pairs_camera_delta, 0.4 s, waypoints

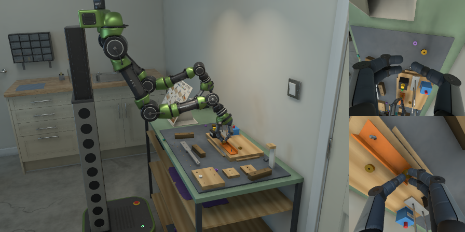R 281 127 1701, 4 94 33, -94 -8 34, 5, tips 0 -11 146, 12 11 147, -12 10 147. L 200 -87 2001, -12 95 30, 95 2 30, 15, tips 0 16 130, 12 -15 131, -12 -16 130. Base. Camera 778, -3 -94 -34

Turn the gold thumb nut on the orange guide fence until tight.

R: position x=+0 y=+10 z=+3 rotation rx=+0.6 ry=+9.3 rz=+2.9 grip=+1 thumb thumb_x=+0 thumb_y=+0 thumb_z=+0 index index_x=+0 index_y=+0 index_z=+1 middle middle_x=+0 middle_y=+0 middle_z=+1 | L: position x=+0 y=+0 z=+0 grip=+1 thumb thumb_x=+0 thumb_y=+0 thumb_z=+0 index index_x=+0 index_y=-1 index_z=+0 middle middle_x=+0 middle_y=+0 middle_z=+0 | base forward=+0 left=+0 turn_left=+0.0
